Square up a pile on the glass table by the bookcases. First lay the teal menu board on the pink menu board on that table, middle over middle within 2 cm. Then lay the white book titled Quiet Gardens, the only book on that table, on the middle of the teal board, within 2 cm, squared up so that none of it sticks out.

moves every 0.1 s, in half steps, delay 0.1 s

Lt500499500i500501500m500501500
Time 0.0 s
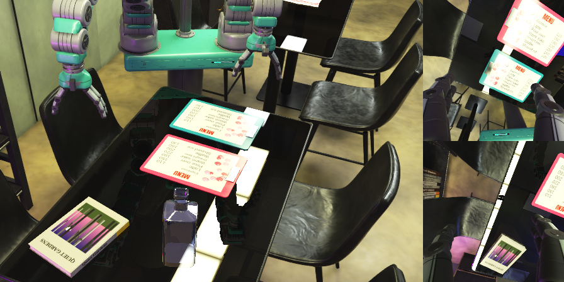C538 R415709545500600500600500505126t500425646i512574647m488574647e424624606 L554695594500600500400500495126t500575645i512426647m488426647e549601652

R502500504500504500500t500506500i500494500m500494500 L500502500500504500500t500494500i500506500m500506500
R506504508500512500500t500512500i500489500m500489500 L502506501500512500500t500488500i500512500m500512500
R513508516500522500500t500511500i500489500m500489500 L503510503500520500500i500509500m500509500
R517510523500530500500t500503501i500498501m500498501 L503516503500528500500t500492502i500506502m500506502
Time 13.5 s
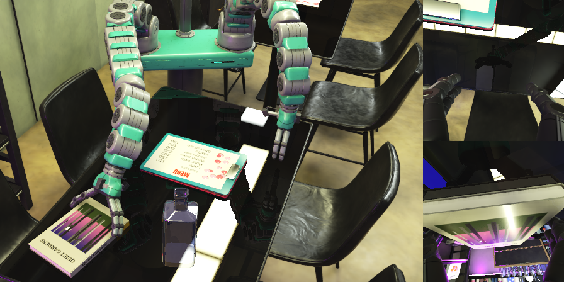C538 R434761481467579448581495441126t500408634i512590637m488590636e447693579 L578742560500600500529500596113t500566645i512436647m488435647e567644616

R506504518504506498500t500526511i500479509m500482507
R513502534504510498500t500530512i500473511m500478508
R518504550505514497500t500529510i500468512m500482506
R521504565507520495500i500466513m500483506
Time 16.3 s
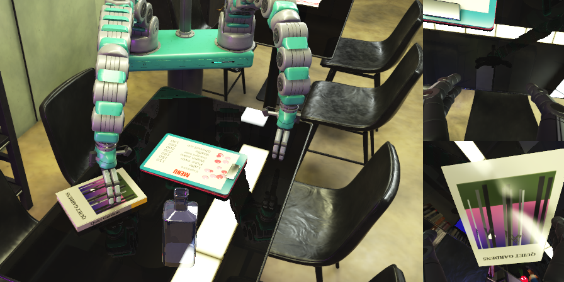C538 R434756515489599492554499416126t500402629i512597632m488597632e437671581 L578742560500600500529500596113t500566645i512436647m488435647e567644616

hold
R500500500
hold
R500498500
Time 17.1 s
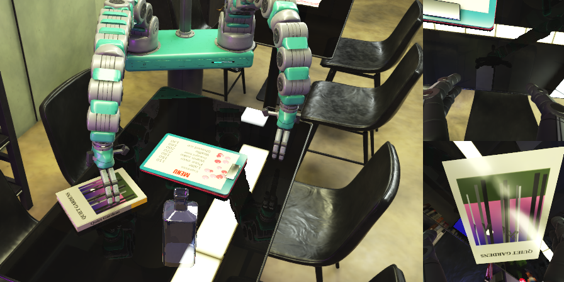C538 R434755513490599492555498416126t500402629i512597632m488597632e436671581 L578742560500600500529500596113t500566645i512436647m488435647e567644616

R506514465490492515500
R504530474492494512500t500502502i500497502m500498501
R502544488496496507500t500508507i500492506m500492505
R500542497t500512510i500488509m500488508
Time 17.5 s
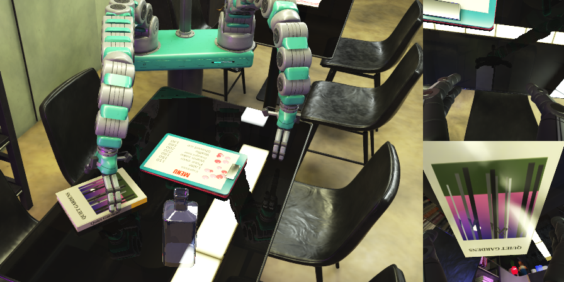C538 R434757507480597485559499420126t500403630i512595633m488596633e441677579 L578742560500600500529500596113t500566645i512436647m488435647e567644616

R500528500t500513510i500489507m500489508
R500512500t500514509i500496502m500490506
R500506500t500507504i500490506m500495503
R500508500t500519509i500479510m500485507
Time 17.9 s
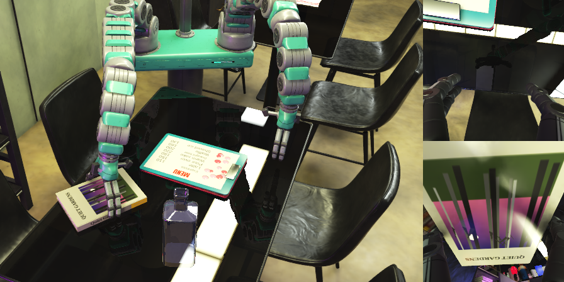C538 R434762507480597484560500420126t500410637i512591636m488589638e441681579 L578742560500600500529500596113t500566645i512436647m488435647e567644616

Rt500531512i500469513m500474510
R500508500t500537513i500465513m500471511
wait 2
R499504502i500467512
R500498500
R500492500
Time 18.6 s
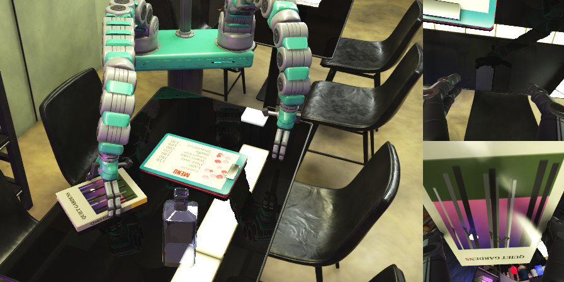C538 R434762507480597484560500420126t500412637i512589637m488588638e441680579 L578742560500600500529500596113t500566645i512436647m488435647e567644616

R500486500
R500478500
R500476500
R501484498500500500500t500534510i500470511m500480506
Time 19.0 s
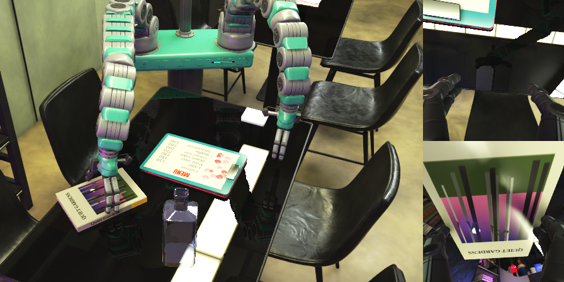C538 R434758507480597484560499420126t500417640i512585640m488577644e441677580 L578742560500600500529500596113t500566645i512436647m488435647e566644616

R501488498t500534507i500468510m500481505
Rt500526506i500474508m500489504
R503498500t500511503i500488504m500499502
Rt500499500i500499501m500510499
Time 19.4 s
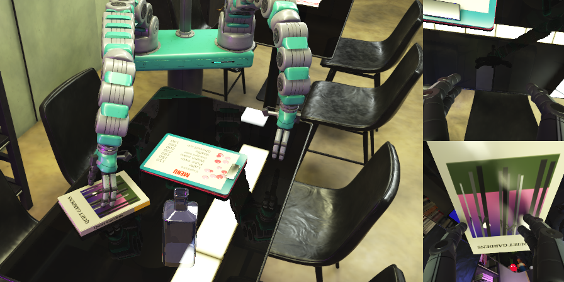C538 R434755507480597483559498420095t500444651i512560650m488552652e441674580 L578742560500600500529500596113t500566645i512436647m488435647e567644616

Rt500492498i500504499m500513497
Rt500491498i500506499m500512497
Rt500484494i500515495m500517494
R500502500t500474488i500523491m500527488
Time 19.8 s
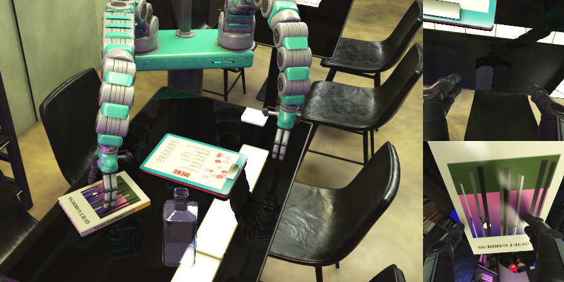C538 R434755507480597483560498420110t500437649i512563650m488566649e441675580 L578742560500600500529500596113t500566645i512436647m488435647e567644616

Rt500470483i500536480m500532482
Rt500473483m500525485
Rt500483487m500515489
Ri500508494
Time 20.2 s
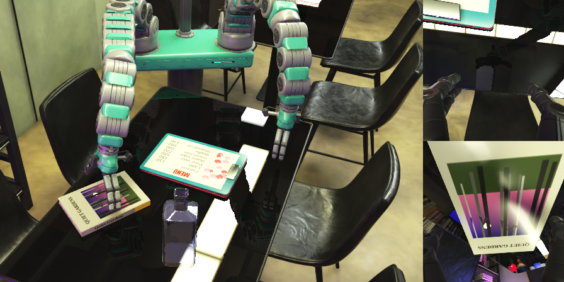C538 R434755507480597483560499420126t500405632i512598633m488598632e442675580 L578742560500600500529500596113t500566645i512436647m488435647e567644616

Rt500495495i500503497
hold
R503500500501500498500t500501501i500497501m500497501
R515496505504500495500t500504503m500498502
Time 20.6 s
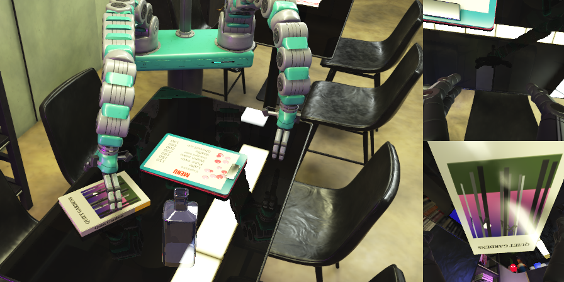C538 R434755507480597484560499420126t500398626i512602629m488602629e442675580 L578742560500600500529500596113t500566645i512436647m488435647e567644616

R528496511508498491500t500502502m500499501
R550502522512498486500t500504503i500497502m500496502
R566512527513498485500t500500501i500501499m500499500e508518497
R562518526513498485500t500499500i500502499
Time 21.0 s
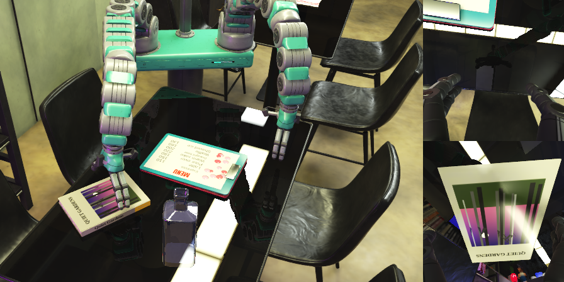C538 R442755510487599489560499420126t500402629i512597632m488598632e442677579 L578742560500600500529500596113t500566645i512436647m488435647e567644616

R547522519510500485500t500502502i500497502m500498501
R526528509505500491500t500509506i500490506m500491505
R512534505t500514510i500488508m500487508
R502526501t500512509i500489507m500488508
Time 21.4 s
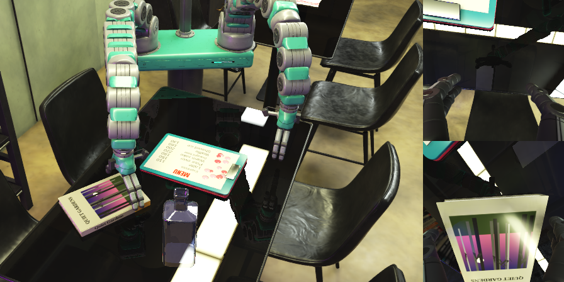C538 R451760513495600495561499421126t500406633i512592635m488593634e443681579 L578742560500600500529500596113t500566645i512436647m488435647e567644616

Rt500501501i500499500m500499501
R497508500t500511505i500490504m500491504
R499508502t500524510i500481508m500481508
R498506509501502498500t500530511i500475510m500475510
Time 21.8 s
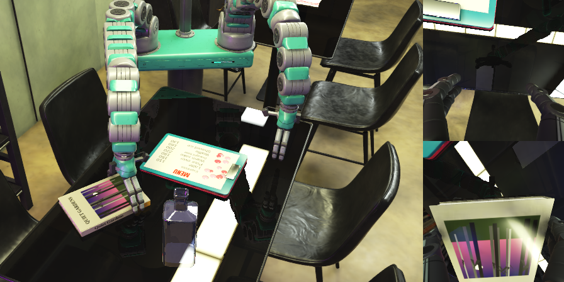C538 R451762513495600494561499421126t500411636i512590636m488590636e443683578 L578742560500600500529500596113t500566645i512436647m488435647e567644616

R496506517503504497500
R492506530503506497500t500529511i500473511m500473511
R489504541504510495500
R487504549505512494500
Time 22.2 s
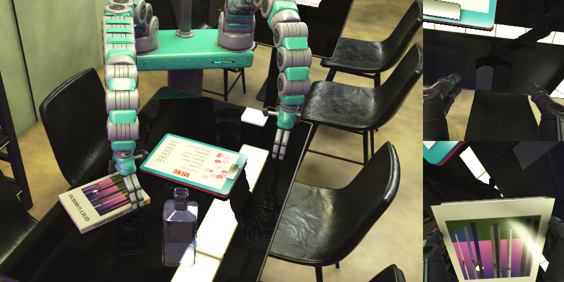C538 R450762517496600496559499419126t500414637i512590636m488590636e442679580 L578742560500600500529500596113t500566645i512436647m488435647e567644616

R485506548505512494500
R488506539504510495500
R492504528503508497500t500520508i500479509m500479509
R496504517t500507503i500493504m500493504
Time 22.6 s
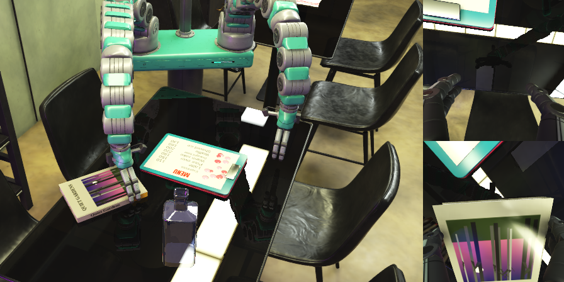C538 R448762525500600499554499416126t500413637i512590636m488590636e440669584 L578742560500600500529500596113t500566645i512436647m488435647e567644616

R498502509t500499500i500501500m500501500
R499496502t500499499i500502499m500501499
R496488499t500498499i500502499m500502499
R485480490t500498498i500502499m500502499
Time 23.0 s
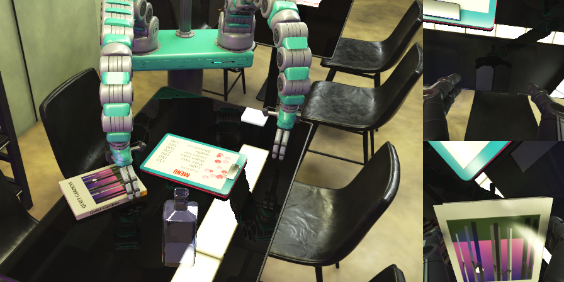C538 R448762527500600499553499415126t500411636i512592635m488592635e440666585 L578742560500600500529500596113t500566645i512436647m488435647e567644616

R470478480t500493495i500506497m500506497
R451482468t500492494m500505497
R439490464t500493495i500504498
R445496466t500496497i500501499m500502499
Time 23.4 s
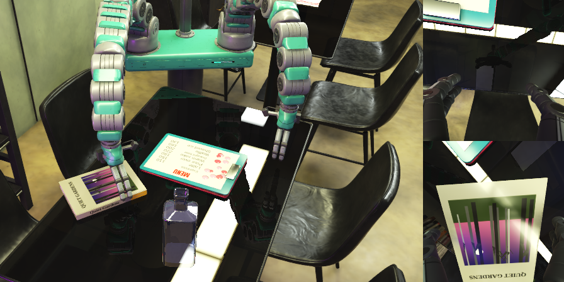C538 R440758522500600499552499415126t500405631i512598632m488598632e435668583 L578742560500600500529500596113t500566645i512436647m488435647e567644616

R461508478t500498498e468542488
R479506487
R493502496t500499499i500501499
hold
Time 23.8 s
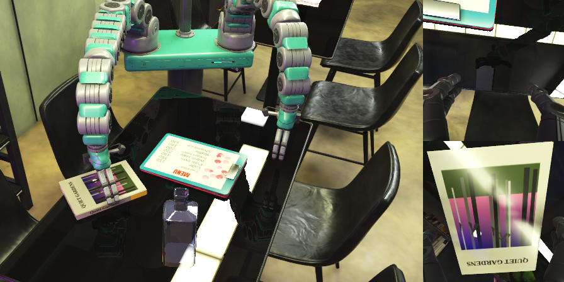C538 R433758518501600499552499415126t500402629i512598631m488599631e428676580 L578742560500600500529500596113t500566645i512436647m488435647e567644616

hold
R500506497500498500500
R500512494t500502502i500497502m500498501
R501520496t500508507i500491506m500492504
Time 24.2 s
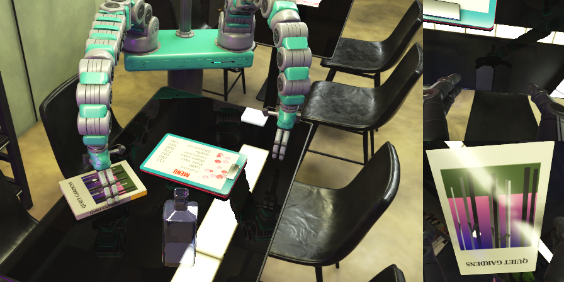C538 R433758518500600499553499415126t500401628i512598631m488599631e429676580 L578742560500600500529500596113t500566645i512436647m488435647e567644616

R501520498t500512509i500487508m500488507
R500514500t500512509i500489507m500488507
Rt500511508i500494504m500489508
R499504502t500503502i500494503m500496502
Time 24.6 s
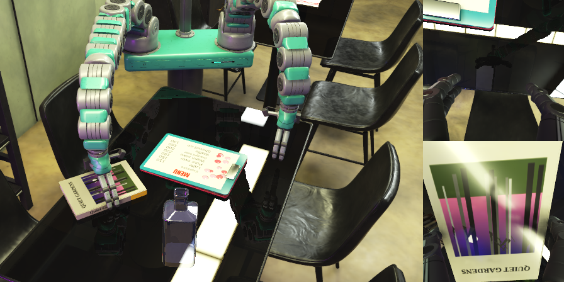C538 R433762517500600499553499415126t500410636i512590637m488590636e429679579 L578742560500600500529500596113t500566645i512436647m488435647e567644616

R499506502t500515507i500484507m500487506
R500508500t500528510i500474510m500477509
R499508502t500532512i500472511m500474510
R499508502t500532512i500472511
Rt500532512
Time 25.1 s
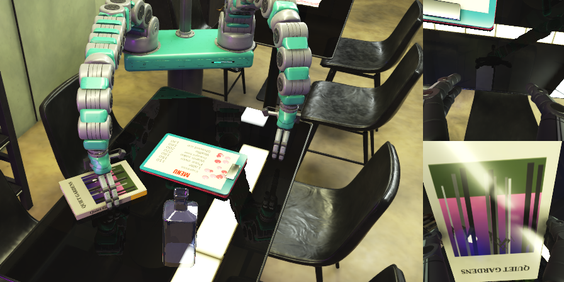C538 R434762517501600499553499415126t500411636i512588637m488588637e429679579 L578742560500600500529500596113t500566645i512436647m488435647e567644616

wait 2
R499502502
R499496502
R499492502
R500486500
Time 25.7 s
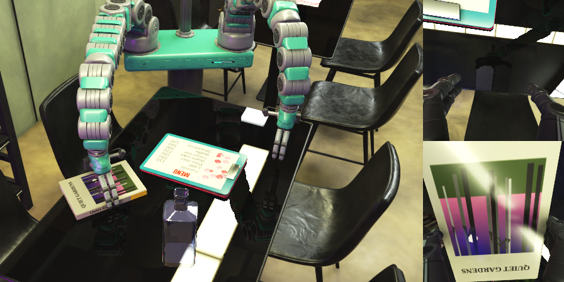C538 R433762517500600499553499415126t500412637i512588637m488588637e429679579 L578742560500600500529500596113t500566645i512436647m488435647e567644616

R500476500
R500472500
R500476500t500532511i500473510m500478509
R501490498t500533508i500474507m500475508
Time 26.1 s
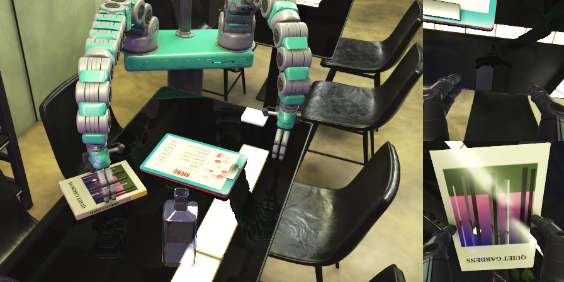C538 R433756517500600499553499415121t500430645i512568646m488568645e428676580 L578742560500600500529500596113t500566645i512436647m488435647e566644616

R503494500t500521506i500485505m500485506
R503498500t500507503i500497502m500496503
R503502500t500494499i500509499m500509499
Rt500488498i500512498m500512498
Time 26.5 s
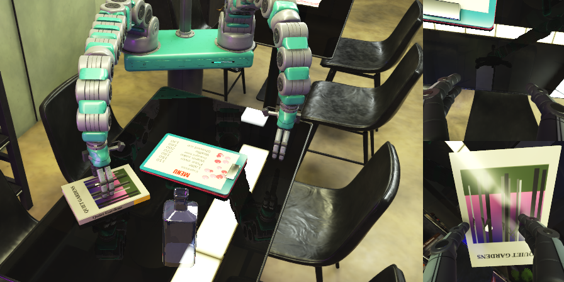C538 R433755517500600499553499415090t500447651i512553651m488555651e429675580 L578742560500600500529500596113t500566645i512436647m488435647e567644616

Rt500480494i500516496m500514496
Rt500480493i500514496m500512496
R500500500t500488495
Rt500497499
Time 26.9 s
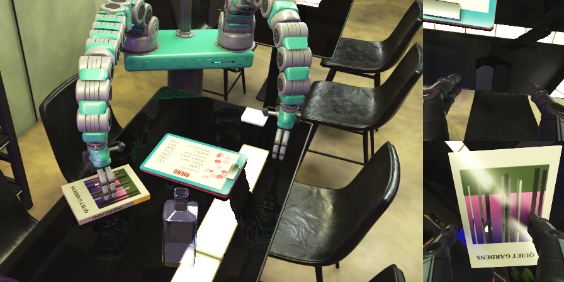C538 R433755517500600499553499415126t500425645i512570648m488570647e429675580 L578742560500600500529500596113t500566645i512436647m488435647e567644616

Rt500502501
Rm500501500
Rt500501501
Ri500501500m500501500
Rt500499500
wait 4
R498496499498498499500t500503500i500498500m500497500 L493494499499490502500t500497500i500502500m500502500
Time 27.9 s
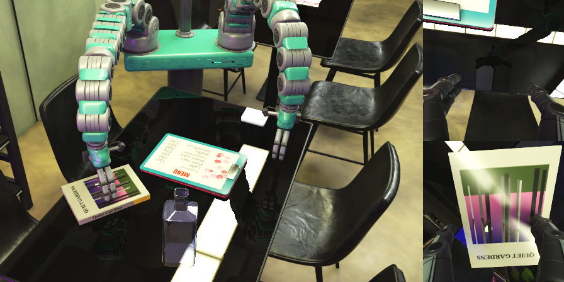C538 R433755517500600499553499415126t500425645i512574647m488574646e429675580 L578742560500600500529500596113t500566645i512436647m488435647e567644616

R497490497496494499500t500508500i500492500m500491500 L485486495497480503500t500491500i500507500m500507500
R495486496494492498500t500512500i500488500m500488500 L474480494495470506500t500488500i500512500m500511500
R495484493493492496500t500511500i500489500m500488500 L465478491495466506500t500490500i500512500m500511500
R493484489493492496500t500509500i500489500m500488500 L457476489495462506500t500494500i500512500m500511500
